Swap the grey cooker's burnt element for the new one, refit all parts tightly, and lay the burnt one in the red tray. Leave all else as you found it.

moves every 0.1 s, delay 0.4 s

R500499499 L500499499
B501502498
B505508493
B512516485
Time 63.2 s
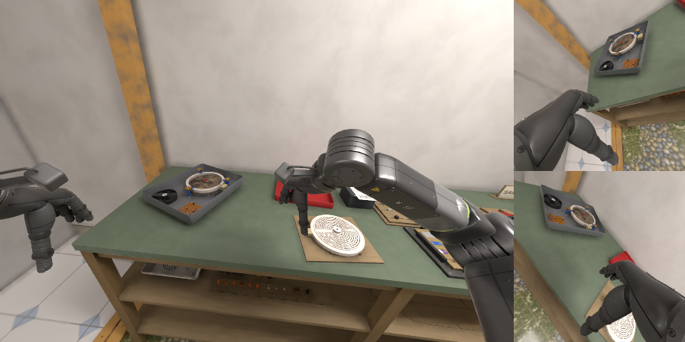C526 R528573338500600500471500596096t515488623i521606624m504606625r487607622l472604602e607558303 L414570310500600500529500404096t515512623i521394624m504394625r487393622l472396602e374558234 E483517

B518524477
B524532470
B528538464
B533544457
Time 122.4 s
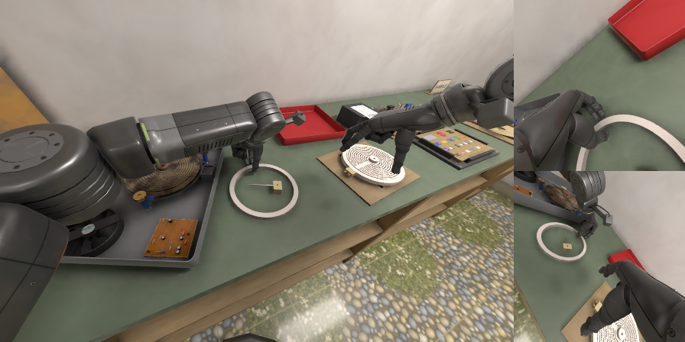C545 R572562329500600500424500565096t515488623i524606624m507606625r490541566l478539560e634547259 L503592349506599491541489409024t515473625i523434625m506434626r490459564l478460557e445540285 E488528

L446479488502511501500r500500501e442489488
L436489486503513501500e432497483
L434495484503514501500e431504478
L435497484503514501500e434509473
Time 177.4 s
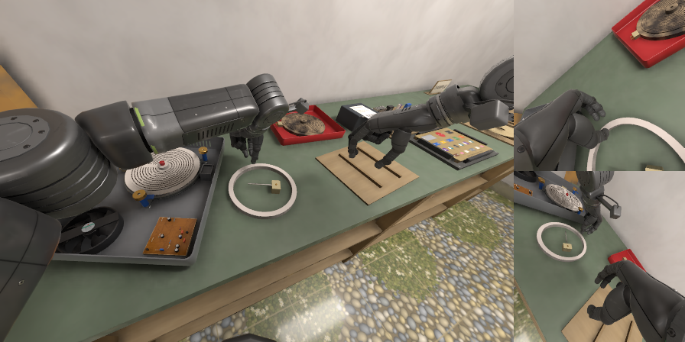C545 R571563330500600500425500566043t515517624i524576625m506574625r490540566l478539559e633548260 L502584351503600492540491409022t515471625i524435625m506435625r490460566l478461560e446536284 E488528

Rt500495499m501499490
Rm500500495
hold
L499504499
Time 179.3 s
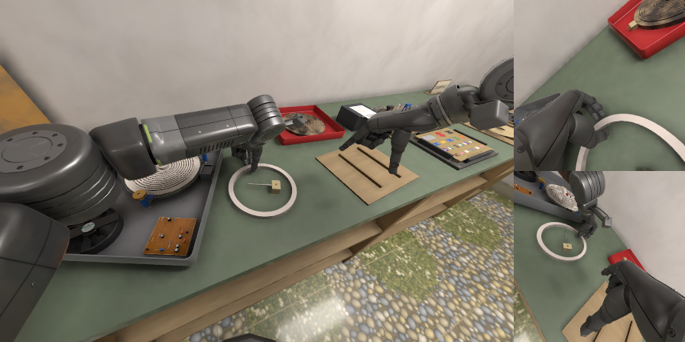C545 R571563330500600500425500566072t515488623i516605624m506543575r490540566l478539559e633548260 L502593350503600492540491409021t515471625i524435626m506435625r490460566l478461560e445541285 E488528

Lt500497499i499503499m500501499
Lt501489496i499506498m500503498r500500499l501500499
Lt502481493i498509497m500506497r500500497l501500497
Lt503477491i498511496m499509496
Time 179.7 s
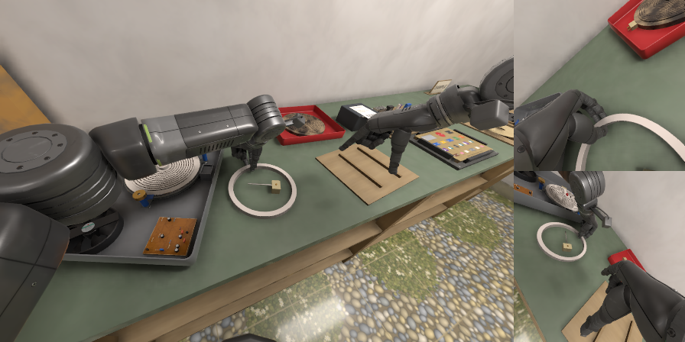C545 R571563330500600500425500566072t515488623i516605624m506543575r490540566l478539559e633548260 L502593350503600492540491409009t515465625i524440626m506441626r490460566l478461560e445541285 E488528

Lt502479492r500500497l501500497
L499492499r500500497l501500497
L499482499
L499468499i498511496r500500497l500500498
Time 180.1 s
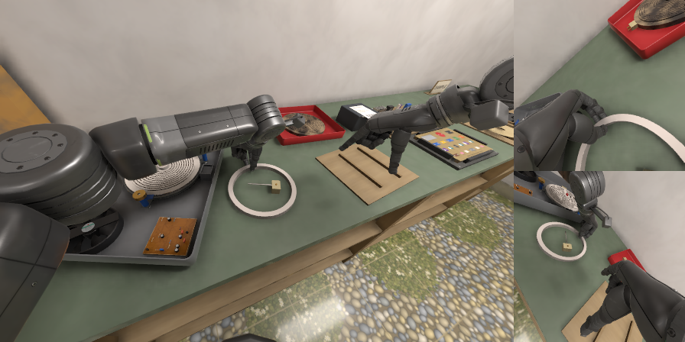C545 R571563330500600500425500566072t515488623i516605624m506543575r490540566l478539559e633548260 L502593350503600492541491409007t515464625i524441626m506442625r490460565l479461558e445541285 E488528

L500456499r500499497l500500498e507478496
L500450498e509474495
L499451499t503479492r500499498l500499498e510475494
L499463499
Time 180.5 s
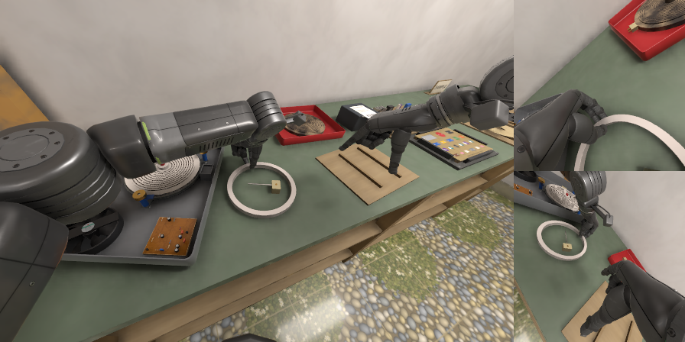C545 R571563330500600500425500566072t515488623i516605624m506543575r490540566l478539559e633548260 L502591350503600492540491409007t514463624i524442626m506442625r490460562l479461555e445539284 E488528

L499481499
Lr500499499l500499499
hold
hold
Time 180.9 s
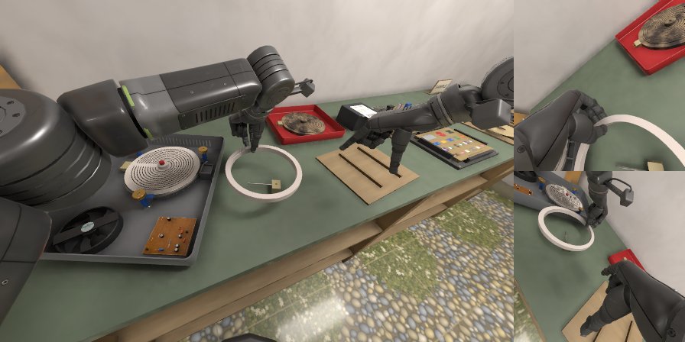C545 R571563329500600500425500566072t515488623i516605624m506543575r490540566l478539559e633548260 L502572350503600492540491409007t514463624i524442626m506442625r490460558l479460553e447530282 E488528

L482499500r500499499l500499500
L463499503
L445499506
L440499506
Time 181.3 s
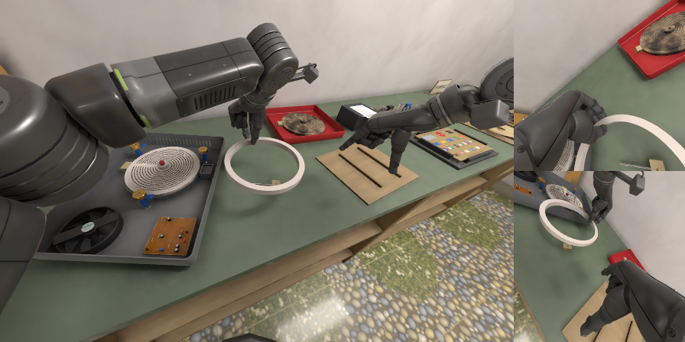C545 R571563330500600500425500566072t515488623i516605624m506543575r490540566l478539559e633548260 L502568350503600492540491409007t514463624i524442626m506442625r490459557l478459551e448528282 E488528

L437499506e456502491
L438499506e459503489
L437499506e461505488
L437500506e465505488
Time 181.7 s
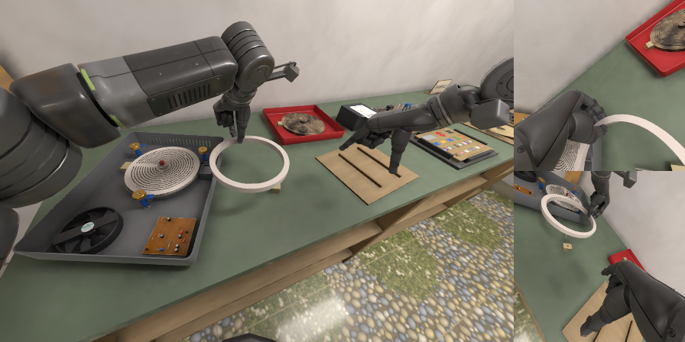C545 R571563330500600500425500566072t515488623i516605624m506543575r490540566l478539559e633548260 L490568352503600492540491409006t514463624i524442626m506442625r490458556l478458551e438529281 E488528

L436500507
L439499506500500499500
L445503505
L457508504
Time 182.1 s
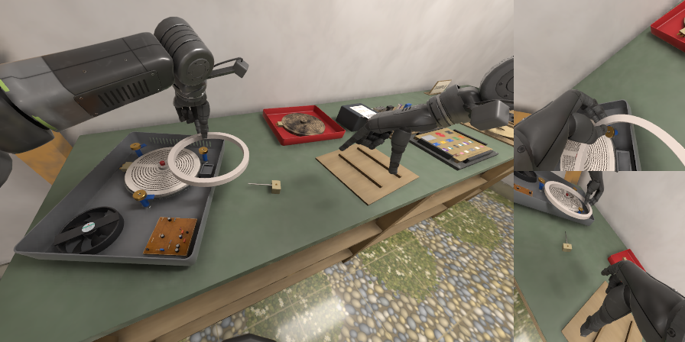C545 R571563330500600500425500566072t515488623i516605624m506543575r490540566l478539559e633548260 L465568355503600492540491409006t514463624i524442626m506442625r490458556l478458551e420530277 E488528

L473515502
L487521500
L497525499e496510500
L499523499
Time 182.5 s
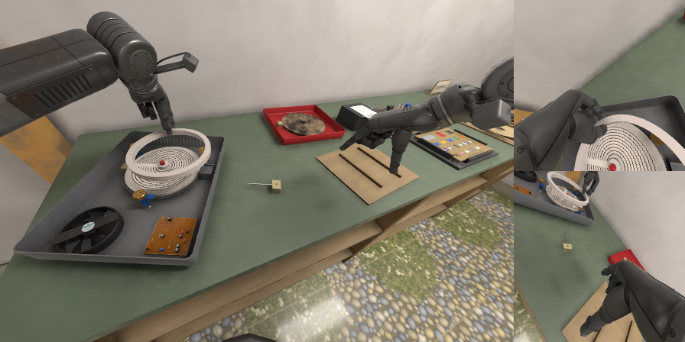C545 R571563330500600500425500566072t515488623i516605624m506543575r490540566l478539559e634548260 L441569357504600492540491409006t514463624i524442626m506442625r490458556l478458551e408533271 E488528

L500514499
L499504499
hold
hold
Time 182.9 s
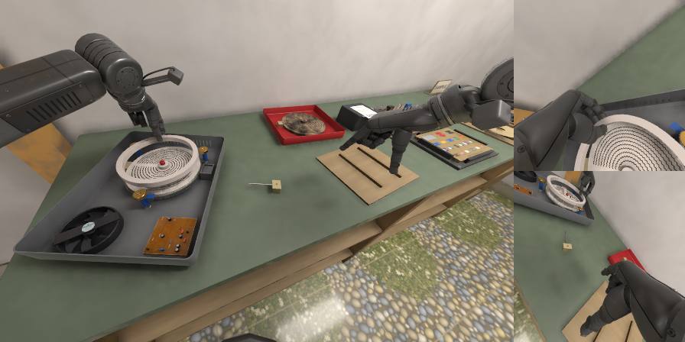C545 R572563330500600500425500566072t515488623i516605624m506543575r490540566l478539559e634548260 L433577358504600492540491409006t514463624i524442626m506442625r490458556l478458551e404537270 E488528

hold
hold
hold
L500499498
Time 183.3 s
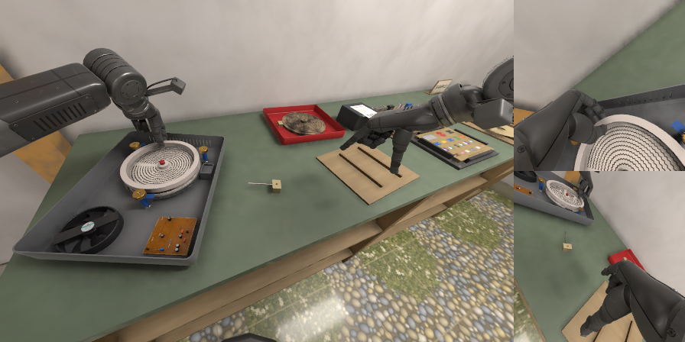C545 R572562329500600500425500566072t515488623i516605624m506543575r490540566l478539559e634548260 L433580358504600492540491409006t514463624i524442626m506442625r490458556l478458551e403538269 E488528

hold
hold
L500498499
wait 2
L499499499
L499500498
L499501498
L499502498
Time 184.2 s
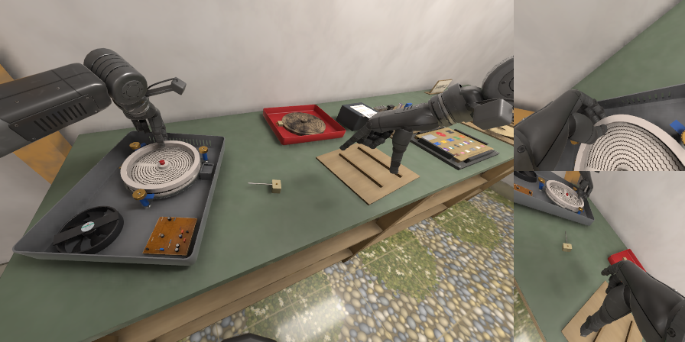C545 R572562329500600500425500566072t515488623i516605624m506543575r490540566l478539559e633548260 L434580358504600492540491409006t514463624i524442626m506442625r490458556l478458551e403538269 E488528

L499502499
L500502499
L500501499
hold
hold
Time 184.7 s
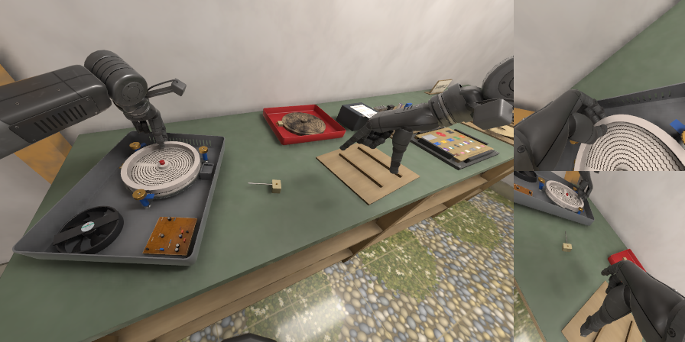C545 R572562329500600500425500566072t515488623i516605624m506543575r490540566l478539559e634548260 L434581358504600492540491409006t514463624i524442626m506442625r490458556l478458551e403539269 E488528

Lt502484495i498509497m500507497r500499500
Lt501495498i499503499m500502499
Lt500501500i500499500m500499500r500501500
Lt500501500i500498500r500501500
Lt500501500i500498500m500498500
Lt500502500i500498500m500497500
Lt500506500i500495500m500494500r500500501l500501501
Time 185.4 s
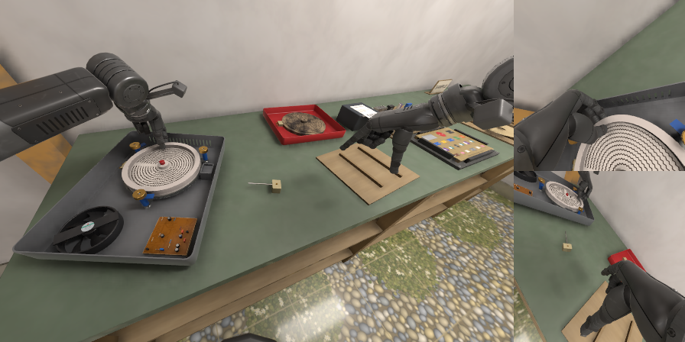C545 R572562329500600500425500566072t515488623i516605624m506543575r490540566l478539559e634548260 L434582358504600492540491409007t514464625i524442626m506442625r490457556l478458551e403539269 E488528

L499499499t501505500i500496500m500496500r500502503l500500503
Lm500498500r500501506l500501504
Lr500501504
L499497499r500500503l501502504
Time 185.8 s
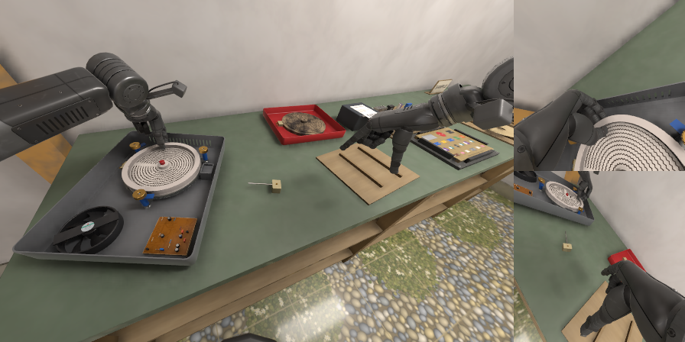C545 R572562329500600500425500566072t515488623i516605624m506543575r490540566l478539559e634548260 L434582358504600492540491409013t514467625i524439626m506438625r490458556l478458551e403539269 E488528

L499487499i500501500r500500502
L500475499l501501503
L500468498500500500500r500500502
L499470498r500500502l500500502
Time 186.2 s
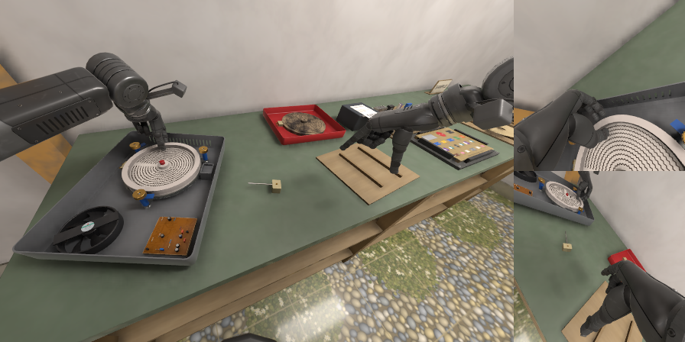C545 R572562329500600500425500566072t515488623i516605624m506543575r490540566l478539559e634548260 L434582358504600492540491409021t515471625i524435626m506435625r491460562l478459555e403539269 E488528

L499481499l500500501
L499492499r500500502
hold
hold
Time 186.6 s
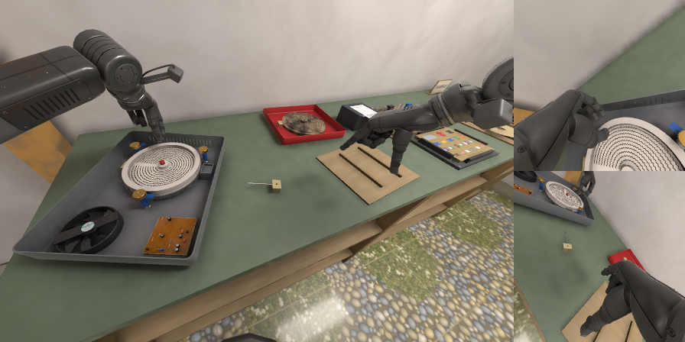C545 R572562329500600500425500566072t515488623i516605624m506543575r490540566l478539559e634548260 L434574358504600492540491409020t515471625i524436626m506435625r491460564l479461559e404536270 E488528

hold
Lt500501500i500498500m500501500
Lt500509501i499487502m500508494
Lt500524502i496473502m499519477
Lt500534499i493466498m500519461
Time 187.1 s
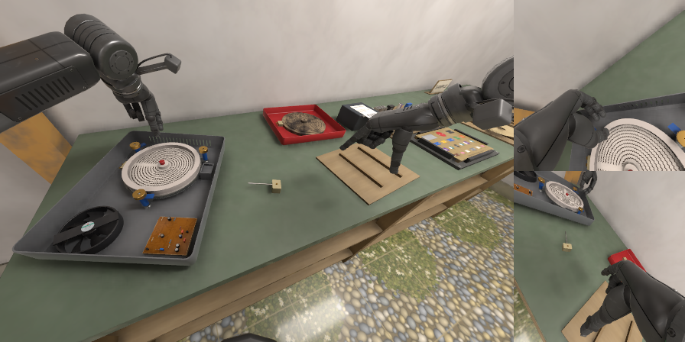C545 R572562329500600500425500566072t515488623i516605624m506543575r490540566l478539559e634548260 L434570358504600492540491409020t515471625i524436626m506435625r491460566l479461560e405534270 E488528

Lt500531497i493472496m500511460
Li498484496m501500477
Li497494498m501500489
Lt500503499
Li498500500m500501497
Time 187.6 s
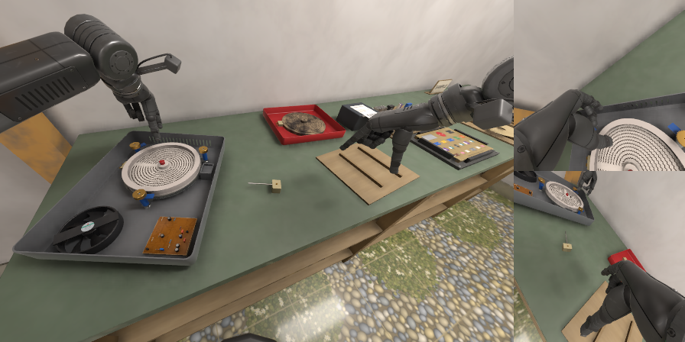C545 R572562329500600500425500566072t515488623i516605624m506543575r490540566l478539559e633548260 L434570358504600492540491409046t515493627i520410628m505454601r491460566l479461560e405534270 E488528

hold
Rt500506501i500496501 L506499497500501500500t500491501i500511502
Rt500512501i500491501 L521499492501503500500t500486502i500512502e504497502
Rt500514501i499489501 L539499486501506500500t500485501i500511501e506495502
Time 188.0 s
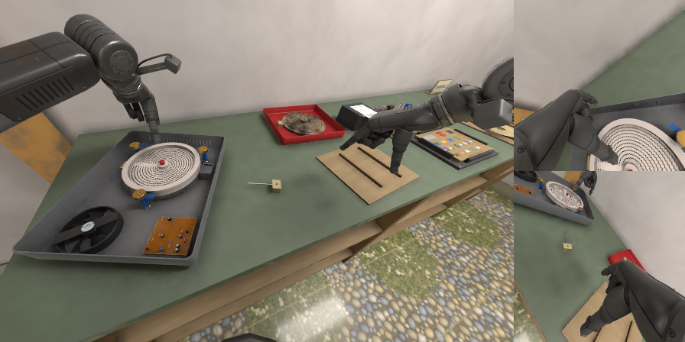C545 R572562329500600500425500566072t515488623i516605624m506543575r490540566l478539559e633548260 L434570358504600492540491409071t515511623i516394624m506456576r491460566l479461560e405534270 E488528

Ri499487500 L551498481502507500500t500488500i500510500e510494505
Rt500505499i500487500 L558498479502508500500t500490500i500511500e514496508
Rt500504498i500488500 L560498479502509500500t500488500i500511500e517496509
Rt500509499i500487500 L561499479502509500500t500489500i500511500
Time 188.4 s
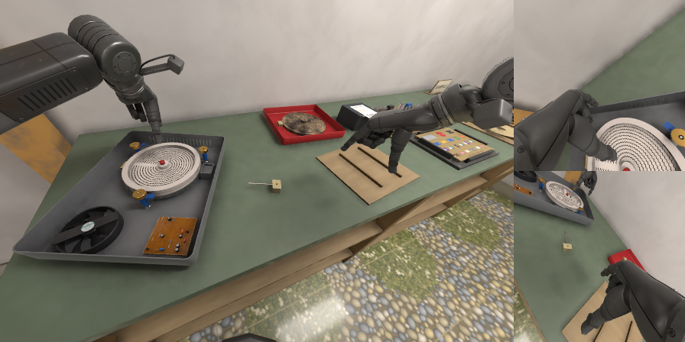C545 R572563329500600500425500566064t515493624i516600625m506543575r490540566l478539559e634548260 L437570357504600492539491408059t515504624i515404626m506457574r491460566l479461560e405534270 E488528

Rt500511500i500488500 L560499479502509500500t500497500i500503500r499500499
Rt500512500i500490500 L559499478501509501500t500502500i500501500r499500500
Rt500511500i500495500 L559499478501509501500t500498500i500503500e532494512
Rt500509500i500497500 L560499479502508500500e534494511
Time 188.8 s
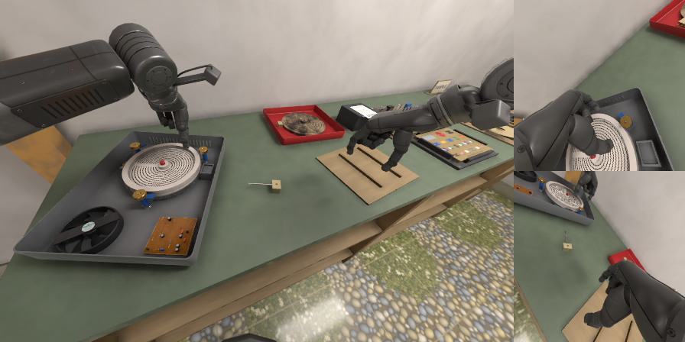C545 R572563330500600500425500566044t515504624i515584625m506543575r490540566l478539559e633548260 L460570349503600494528494404038t515489625i515417626m506457574r491460566l479461560e410532272 E488528

Rt500501500i500495499m500500499 L560499479502508500500t500499500i500502500e536495510
Ri500499500 L559499479502509500500t501491499i501510499m500500499r500500498l500500499e537497509
Rt500499500 L558500479502509500500t500499500i500501500m501500500r501500500l501500500e540497508
Rt500507499i500495499r500500499l501500499 L553504481502508500500m500500501e538501507
